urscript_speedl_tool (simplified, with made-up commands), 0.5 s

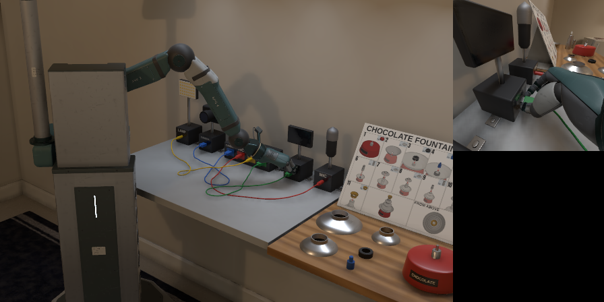R 244 906 2088, 48 76 44, 76 -10 -65, 4, tips 12 34 123, 15 63 125, 7 44 63. Base. Camera 946, 0 37 93, 100 -1 0

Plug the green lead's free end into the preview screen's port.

speedl(in_tool([-0.010, 0.001, -0.010, -0.01, 0.00, 0.02]), a=5)
rq_move(255)
set_thumb([0.000, -0.012, 0.005])
set_index([-0.002, 0.013, 0.006])
set_middle([0.000, 0.000, 0.000])
set_base([0.000, 0.000, 0.002])
